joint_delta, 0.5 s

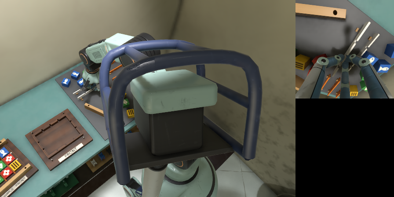R joints -5 34 98 -1 40 4, 510 42 48, 1 0 -100, 100 2 1, 0, tips 0 -9 146, 5 4 146, -5 4 145. Torso joints 285. Base. Camera -106 386 1132, 32 -41 -85, -64 -76 12

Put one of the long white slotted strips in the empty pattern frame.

R402453527490522603525t500523485i473483476m525483478 B500500500
